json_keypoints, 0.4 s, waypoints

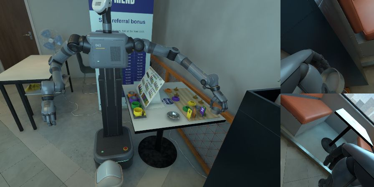R 374 -369 870, -1 -2 -100, 100 9 -1, 34, tips 17 22 123, 26 72 125, 6 72 124, -13 40 67. L 467 744 918, 0 -1 -100, -89 -46 0, 56, tips 16 -7 123, 27 -80 125, 6 -79 125, -14 -42 57. Base. Camera 1183 -6 1484, -85 21 -48, 21 98 5
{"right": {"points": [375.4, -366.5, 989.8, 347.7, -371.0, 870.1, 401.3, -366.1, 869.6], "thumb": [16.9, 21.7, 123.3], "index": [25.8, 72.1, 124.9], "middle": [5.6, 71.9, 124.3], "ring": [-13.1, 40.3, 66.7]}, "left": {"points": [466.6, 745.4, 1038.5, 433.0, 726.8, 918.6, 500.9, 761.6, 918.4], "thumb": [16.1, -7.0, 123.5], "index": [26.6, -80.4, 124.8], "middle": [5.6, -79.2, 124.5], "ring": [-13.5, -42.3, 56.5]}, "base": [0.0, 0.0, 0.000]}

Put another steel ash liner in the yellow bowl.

{"right": {"points": [375.3, -366.7, 989.9, 347.3, -371.1, 870.2, 401.6, -366.2, 869.7], "thumb": [17.1, 21.5, 123.5], "index": [25.9, 72.6, 124.8], "ring": [-13.3, 40.3, 66.8]}, "left": {"points": [499.5, 654.5, 1045.9, 473.2, 639.4, 925.8, 528.7, 665.7, 926.1], "thumb": [16.8, -18.9, 123.3], "index": [25.7, -74.2, 124.4], "middle": [5.6, -73.0, 123.5], "ring": [-13.4, -42.4, 56.4]}}
